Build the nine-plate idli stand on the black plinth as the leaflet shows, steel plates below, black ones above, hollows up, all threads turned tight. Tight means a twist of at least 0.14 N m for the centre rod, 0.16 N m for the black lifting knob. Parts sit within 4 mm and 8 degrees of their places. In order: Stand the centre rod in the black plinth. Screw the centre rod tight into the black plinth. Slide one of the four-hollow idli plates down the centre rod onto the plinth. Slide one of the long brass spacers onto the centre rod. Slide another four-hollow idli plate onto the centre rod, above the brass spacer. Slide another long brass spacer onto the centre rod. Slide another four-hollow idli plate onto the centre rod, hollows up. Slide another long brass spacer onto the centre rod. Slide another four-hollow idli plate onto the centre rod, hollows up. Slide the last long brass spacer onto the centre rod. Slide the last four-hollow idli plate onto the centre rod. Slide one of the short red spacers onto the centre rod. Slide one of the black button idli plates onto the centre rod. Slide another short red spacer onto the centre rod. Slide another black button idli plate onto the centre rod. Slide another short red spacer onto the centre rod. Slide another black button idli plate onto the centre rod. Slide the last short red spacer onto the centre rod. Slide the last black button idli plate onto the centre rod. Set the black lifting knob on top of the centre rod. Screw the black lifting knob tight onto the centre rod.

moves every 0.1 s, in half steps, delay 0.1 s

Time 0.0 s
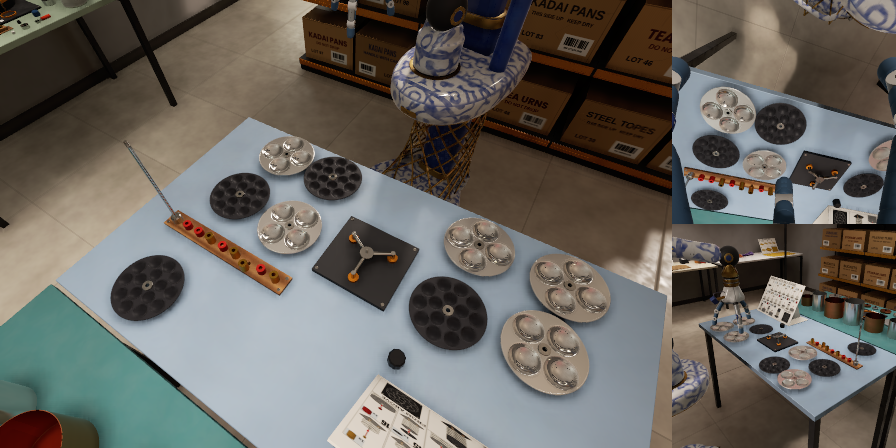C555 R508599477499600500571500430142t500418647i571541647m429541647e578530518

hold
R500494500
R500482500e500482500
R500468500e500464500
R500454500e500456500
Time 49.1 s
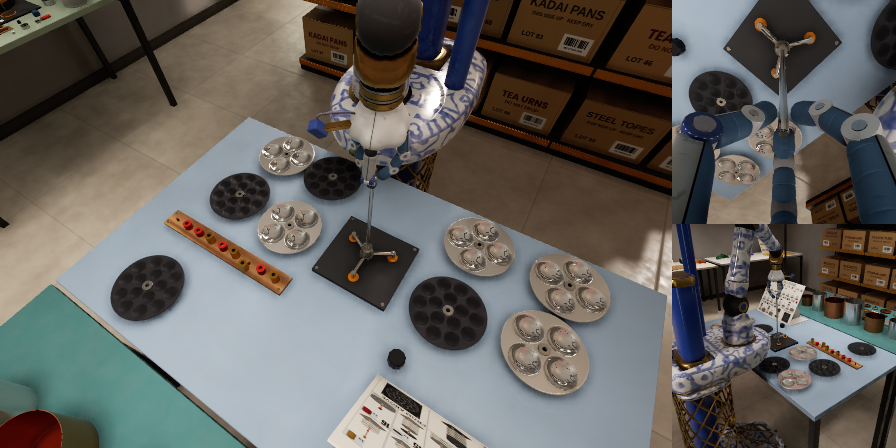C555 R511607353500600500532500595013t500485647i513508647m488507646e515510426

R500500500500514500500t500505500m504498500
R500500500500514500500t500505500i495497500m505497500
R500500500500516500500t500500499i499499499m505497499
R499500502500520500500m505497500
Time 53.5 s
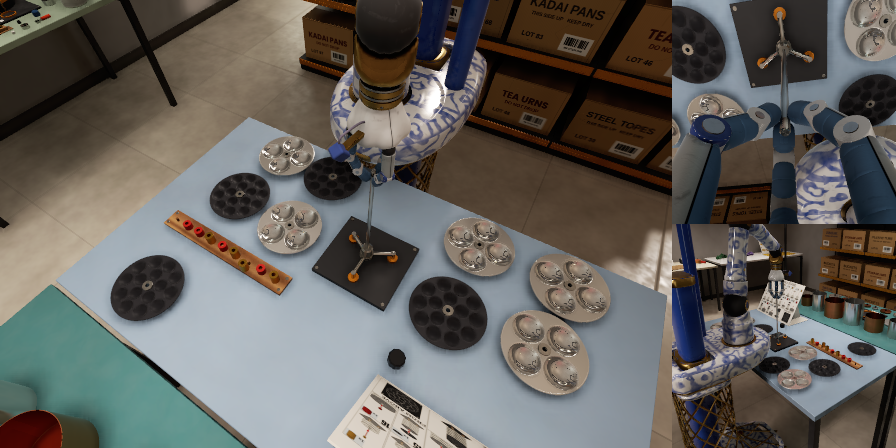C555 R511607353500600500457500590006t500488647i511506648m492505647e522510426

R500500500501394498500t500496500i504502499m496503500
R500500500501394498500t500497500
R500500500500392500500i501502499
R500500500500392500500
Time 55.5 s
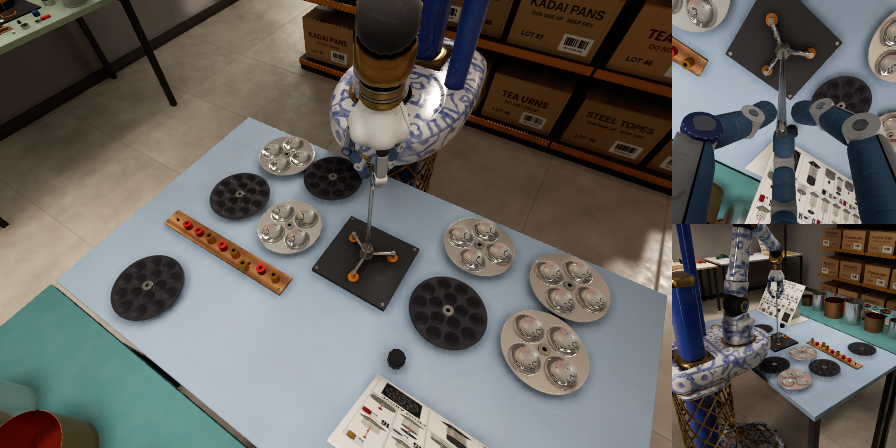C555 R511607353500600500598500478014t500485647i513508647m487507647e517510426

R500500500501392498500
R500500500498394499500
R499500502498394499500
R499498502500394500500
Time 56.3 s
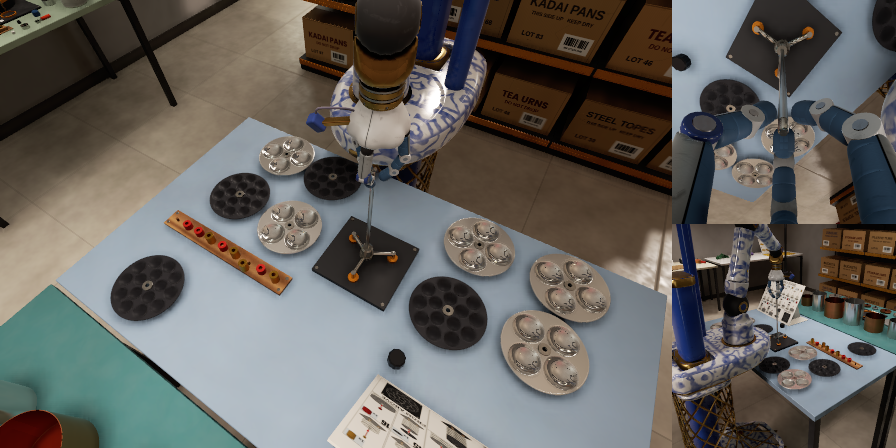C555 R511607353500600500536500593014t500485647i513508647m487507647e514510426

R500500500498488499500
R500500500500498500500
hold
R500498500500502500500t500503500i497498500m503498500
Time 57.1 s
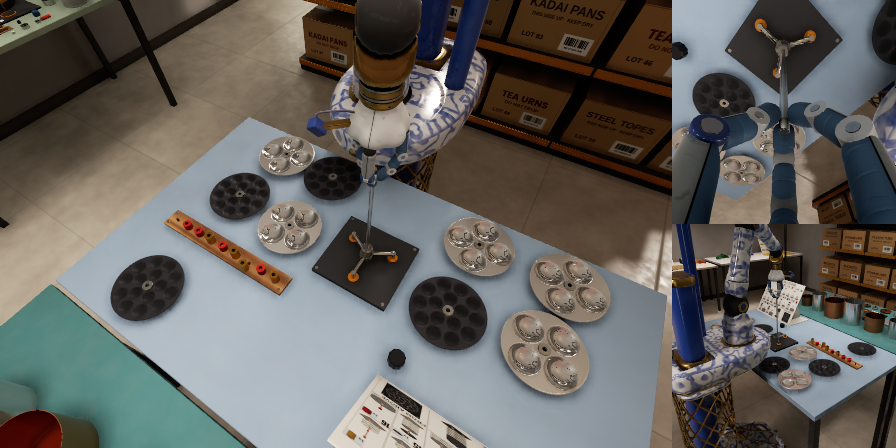C555 R511607353500600500536500593006t500489647i510506647m491505647e514510426

R500500500500514500500t500502499i497498499m502499499
R500500500500518500500t500507497i492495495m506497496
R500500500500528500500t500510495i488493492m509495493
R500500500500544500500i488493493
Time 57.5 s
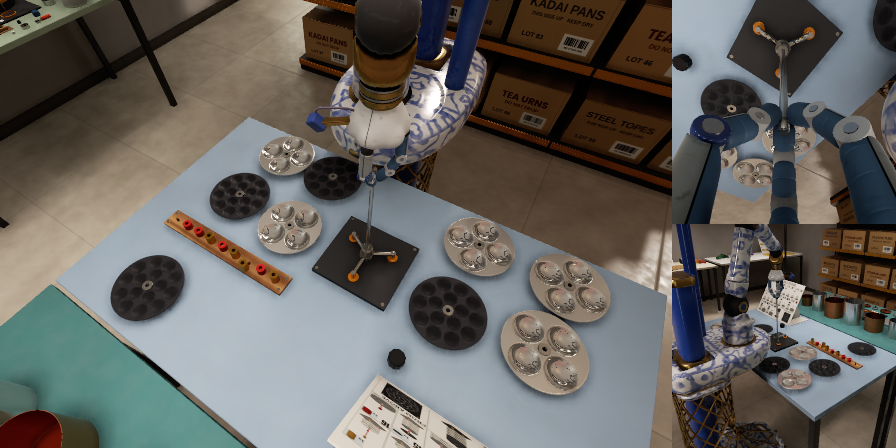C555 R511607353500600500550500586003t500490647i509505647m493504647e515510426

R500500500500566500500
R499498502499584502500t500508496i489494494m508494495
R499498502501594503500t500509495i487494492m509493494
R499500502502596501500t500511495i486493492m510492493
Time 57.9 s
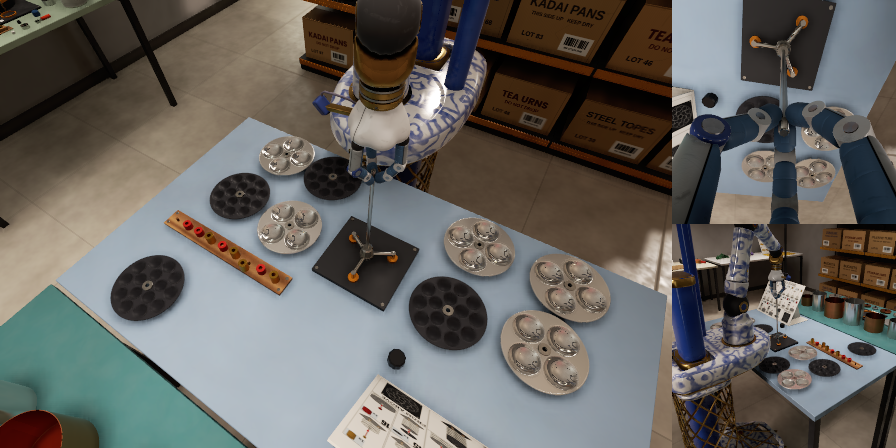C555 R511607353500600499585501553003t500490647i509505647m494504646e515510427

R499500502500596500500t500512494i485492491m511491492
R501498503500596500500
R501498503500596500500
R501498503502594501500
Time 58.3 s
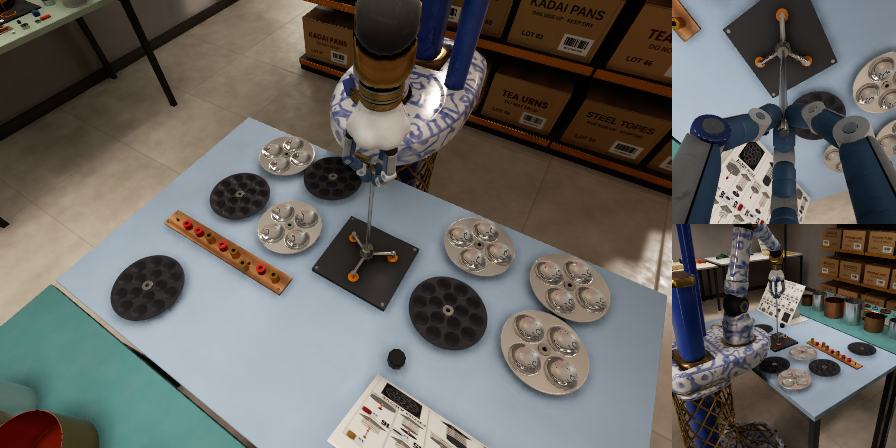C555 R511607353500600500599500485002t500490647i509504647m494504646e516510426

R501498503502594501500
R501500503500592500500
R502498505500576500500
R503498503500554500500
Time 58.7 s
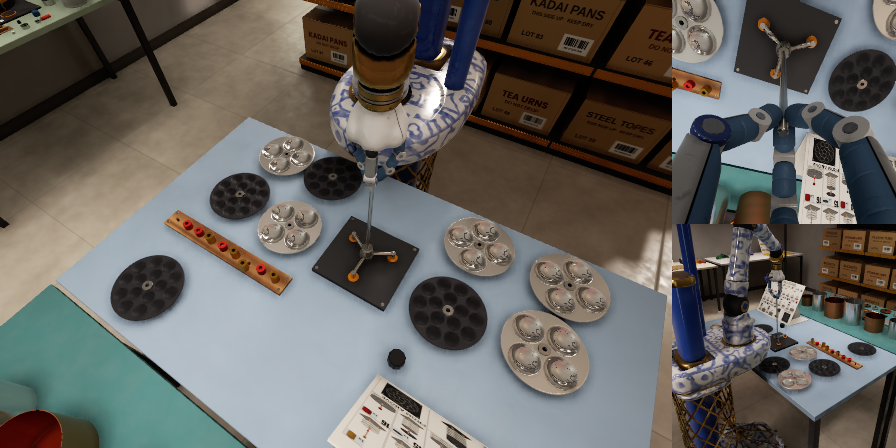C555 R510607353500600500563500423002t500490647i508505647m493504646e517510426

R503498503500530500500
hold
hold
R503498503502486501500t500509496i490494494m509493494
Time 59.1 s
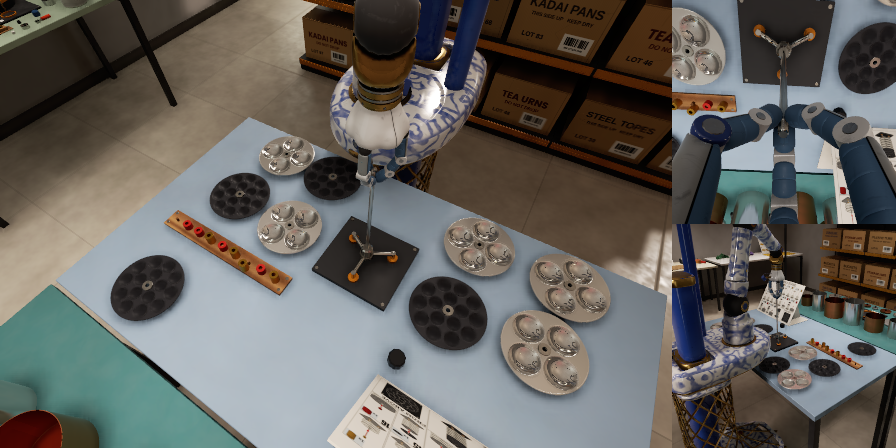C555 R510607353500600499552500415002t500490647i508505647m493504646e517510426

R503496503502470501500t500503499i497498498m503497498
R504494501501444498500t500499500i501500500m499500500
R504492501501420498500t500499500i501500500m499501500e505498504
R501490503500408500500t500499499i502501500
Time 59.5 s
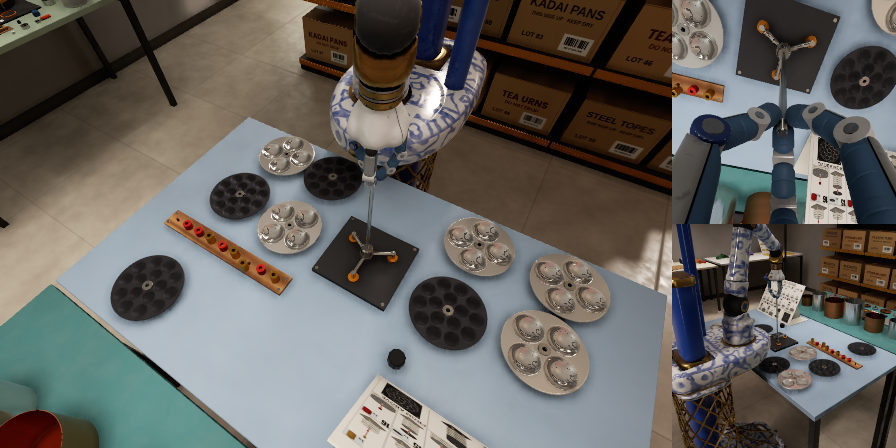C555 R511607353500600500580500440006t500488647i509505647m490505647e517510426

R502492501500410500500t500498499i503501500m499501499
R500494500501426498500t500495499i506503500m495503499
R498496499501448498500t500488499i510506500m490506500
R500498500500472500500t500485500i513508500m486508500
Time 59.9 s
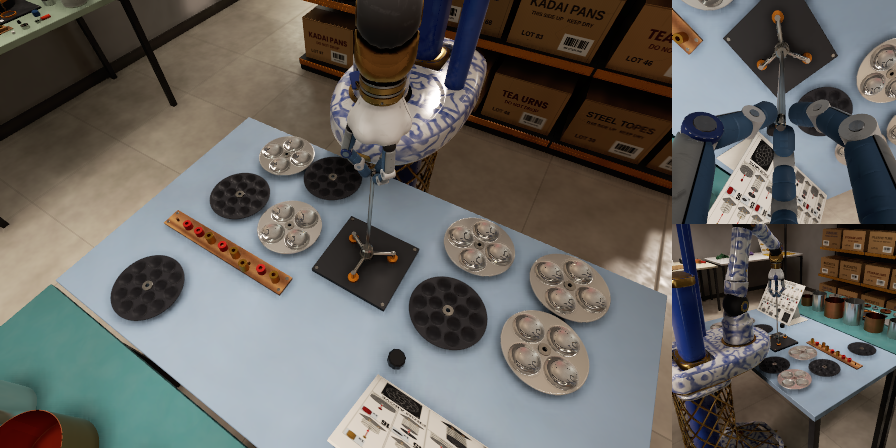C555 R511605353500600500599500486013t500484646i513507646m488507646e517509427

R500498500i511507500m488507500
hold
Ri504502500
R500500500500498500500t500503500i497498500m502499500
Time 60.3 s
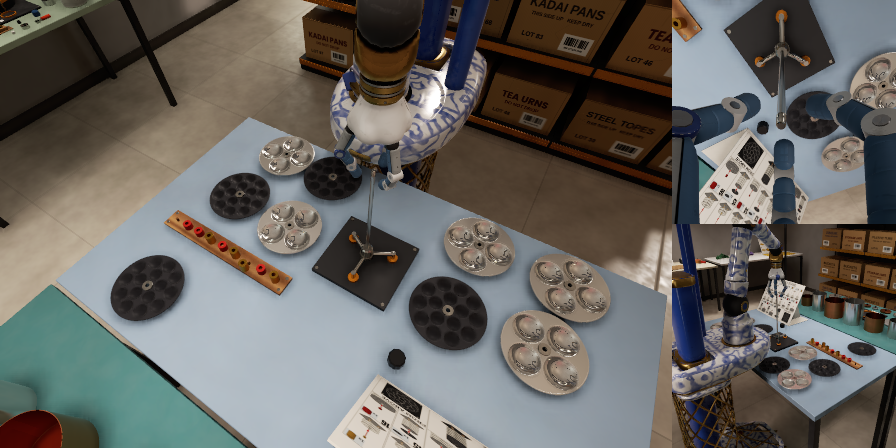C555 R511605353500600500600500494041t500471646i524514646m475514646e517509427

R497500501500488500500t500509500i492495500m508495500
R497502501500472500500t500502500i499499500m501499500
R498502499498446499500t500505498i494496497m506496498
R498504499499424497500t500504500i497498500m503499500
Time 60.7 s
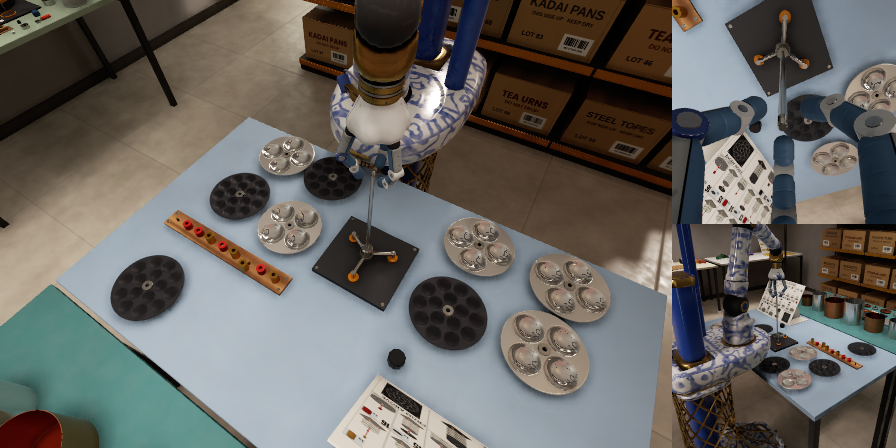C555 R511605353500600500599500516031t500476646i520512646m479512646e517509427

R497504501501416498500t500504501
R500504500500414500500t500503501i498499501m502499501
R500504500500412500500t500501500i499500500m500499500
R500504500500414500500t500505497i493496497m506496497
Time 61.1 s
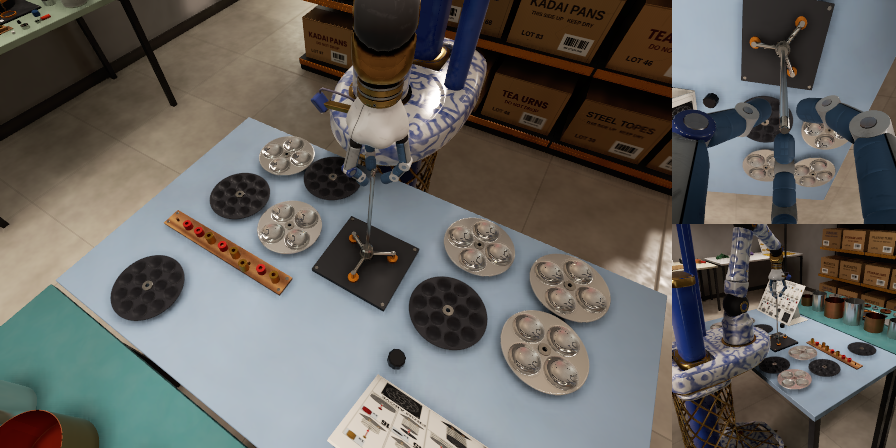C555 R511606353500600500575500566023t500480647i517510646m482510646e516510427

R500504500500430500500t500501500i499499500m501499500
R499502502500450500500t500502499i498499499m502499499
R499500502498472499500t500504499i495497498m505497498
Rt500509496i489494494m511494494
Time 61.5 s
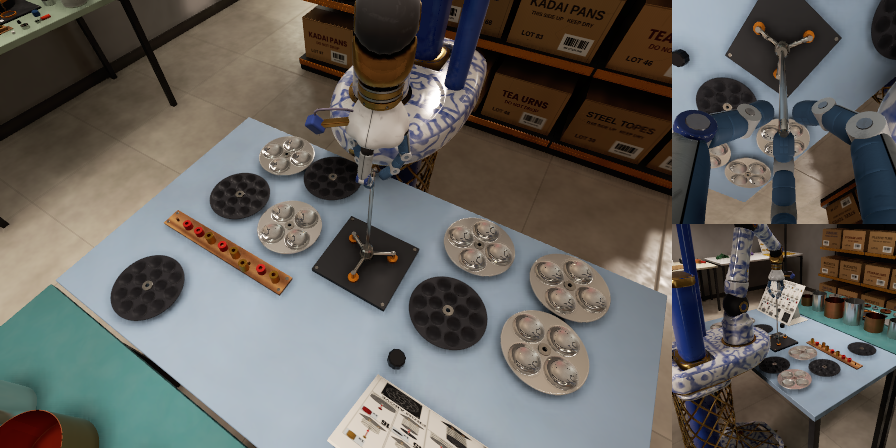C555 R510607353500600500536500593015t500484645i513507645m486508645e515510427

Rt500508497m510494495
Rt500495503i506504504m495503504
R501500498500502500500t500494503i506503504m494504504
R501500498500506500500t500499501i500500501m500500501
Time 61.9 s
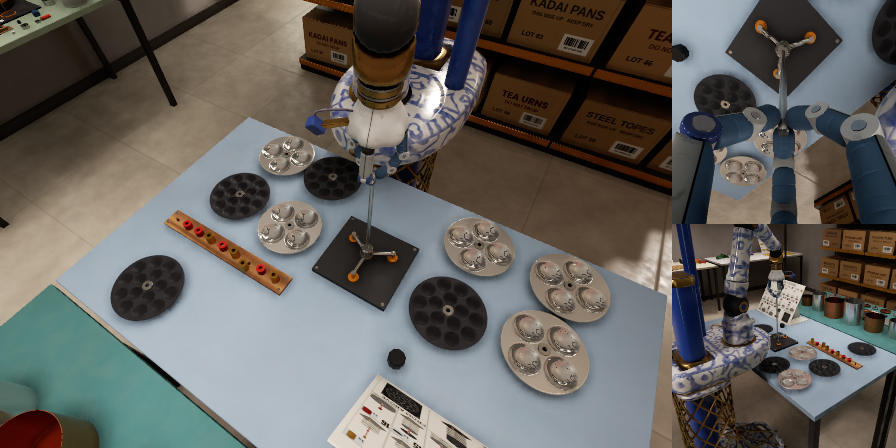C555 R510607353500600500536501593010t500486645i511506644m489506644e515510427

R501500498500512500500t500508496i490494494m509495495
R502498501500514500500t500501501i500500501m500500501
R502498501500514500500t500501502i504502502m500500503
R503500499500516500500t500497502i501501501m498501502
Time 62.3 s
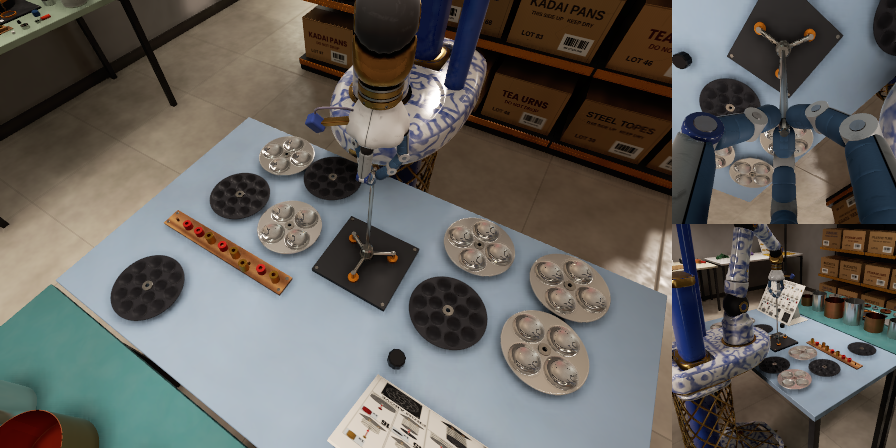C555 R511607353500600500544500590008t500487645i510506645m490506645e515510427

R501500498500520500500t500504498i493496497m506497497
R500500500500534500500t500509495i487493493m511494493
R500500500500552500500t500503501i502501501m502499501
R500498500502576501500t500498501i500501500m498501501
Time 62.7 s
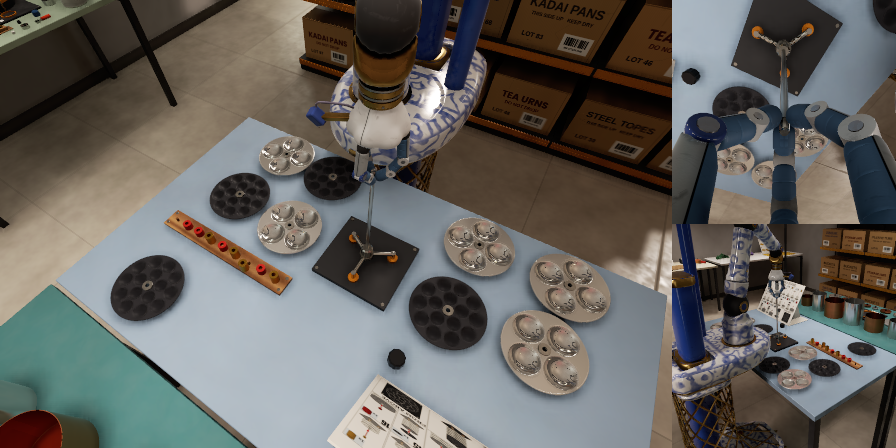C555 R511607353500600500562500579003t500490645i509505645m493504644e516510426

R500498500502598501500t500502499i494498498m502498499
R500500500500608500500t500507495i488494493m508494494
R499500502499610502500t500509495i489493494m510494494
R500500500501610503500
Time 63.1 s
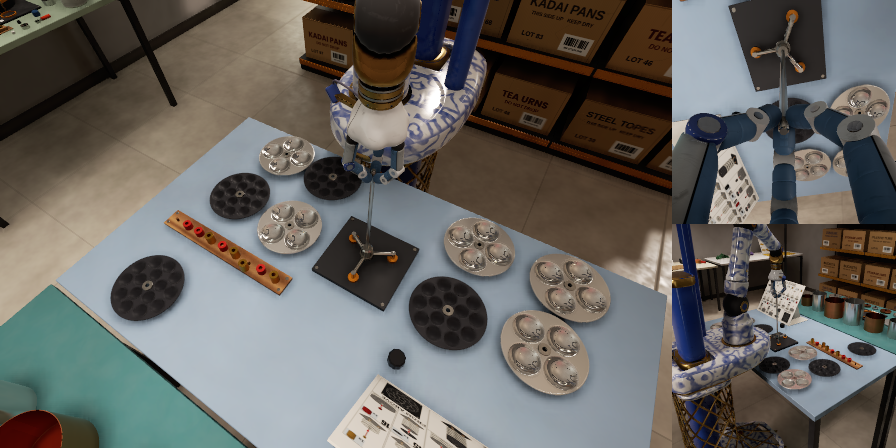C555 R511607353500600500598500519003t500489645i509505645m493504644e516510426

R500500500502612501500
R499500502500612500500i489495494
R501500503500612500500t500509496i488496494m506493495
R502500501500610500500
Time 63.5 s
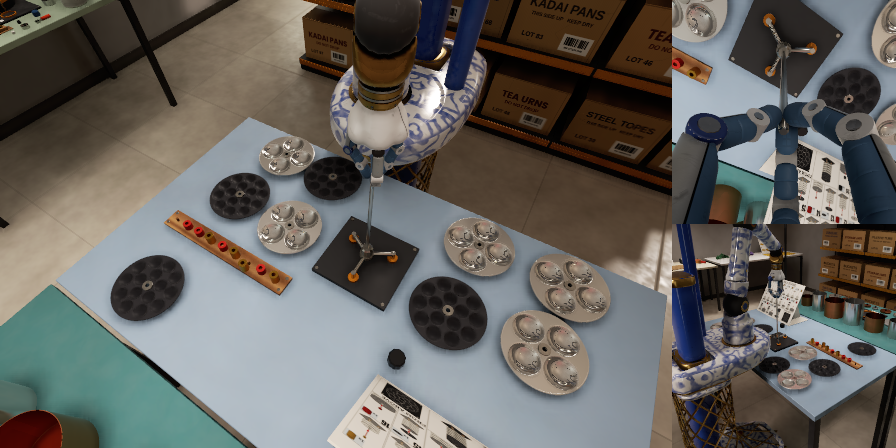C555 R511607353500600500580500440002t500490645i510502645m495506644e517510426

R502500501499610502500i489499495m506490495
R500500500499612502500
R500500500500612500500i490500495m506488494
R500500500500612500500
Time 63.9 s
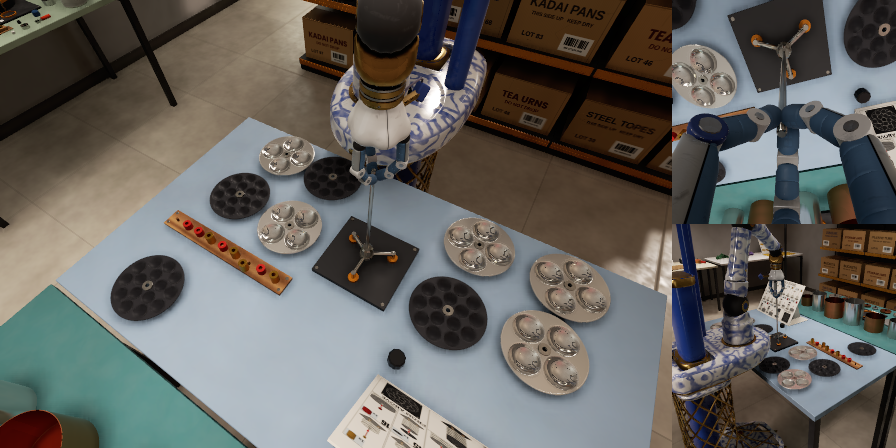C555 R511607353500600500501500400001t500490645i507502644m495507644e518510426

R500500500500612500500i491501496m505486493
R497500501500612500500i492501497m504485494
R499500502502612501500
R499500504502612501500t500509495i494501498m503484494
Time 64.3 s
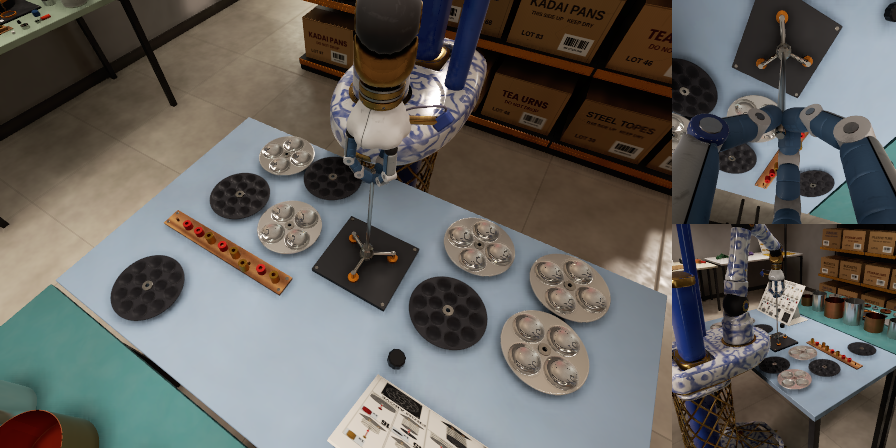C555 R511607352500600500427500431001t500490645i505503643m496508644e519510426

R501500504499612502500
R500500506499610502500t500511494i492495495
R500500506500610500500
R502500505502612501500t500510495i494498496m501483495
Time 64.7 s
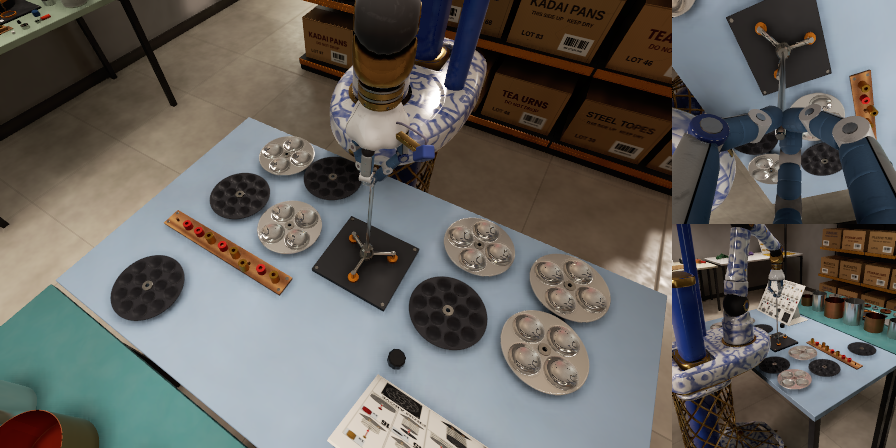C555 R510607352500600500400500507000t500491645i505501643m498508643e520510426

R504500506502612501500
R504500506500612500500i492498496m499484497
R506502506499608502500t501511494
R507502505502588501500t501510495i490499496
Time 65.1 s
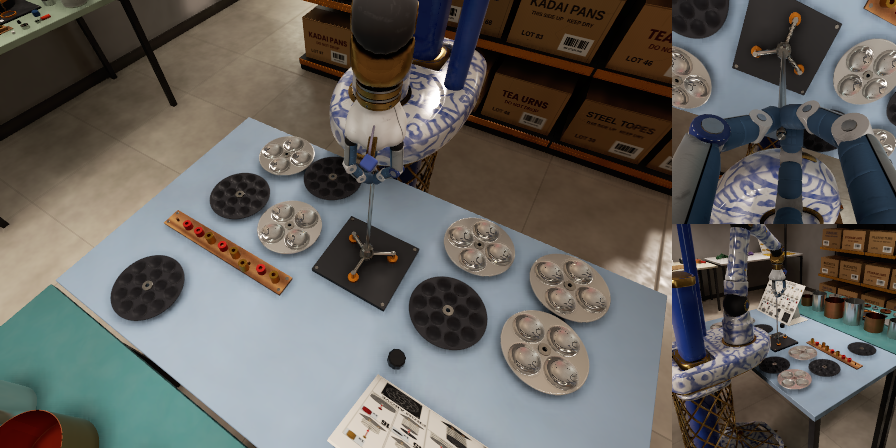C555 R510607353500600499430500571000t500492645i507499643m500507642e521510426

R508502503502564501500t501509495m503491496
R508502503500536500500t500508496
hold
hold
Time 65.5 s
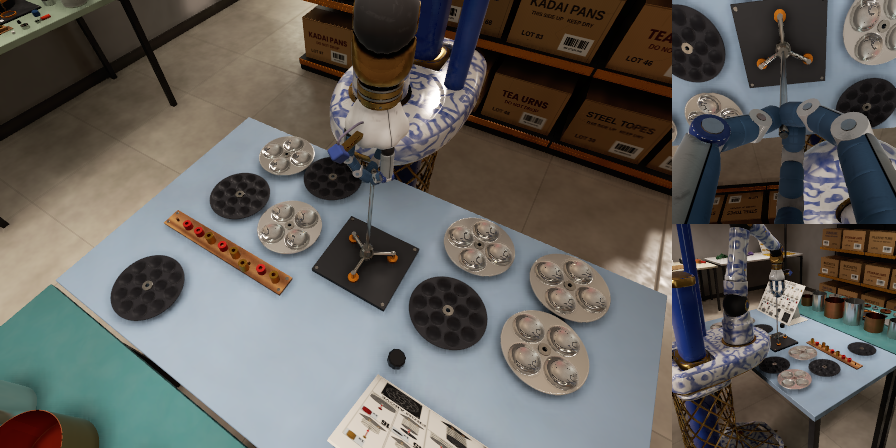C555 R510607353500600500464500593001t500491645i508499644m502508642e521510426

hold
R502500501500500500500t500497502i501507503m493495505
hold
R502500501t500497501m494494504
Rt500503499i495502499m495494501
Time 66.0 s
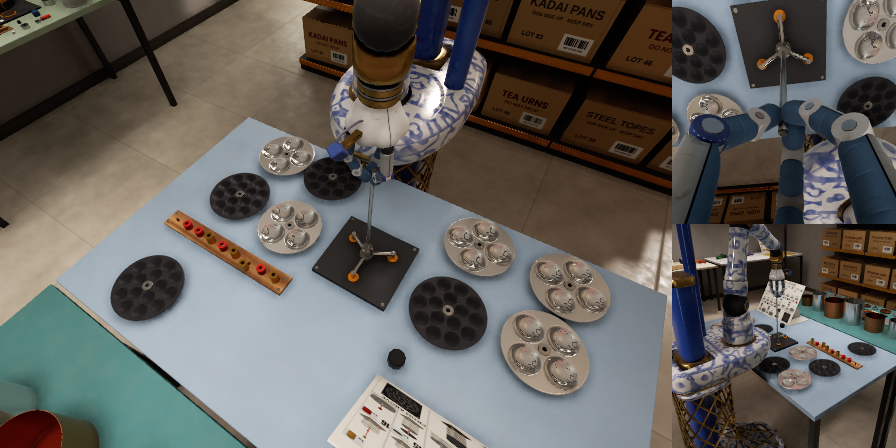C555 R510606353500600500464500593004t500489647i511501647m502508644e521510426

Rt500508496i488498494m500491497
Rt500511495i483495491m505489494
R504502499500496500500t500510495i484495491m507492494
R504502499500484500500t500504497i492499495m500496497
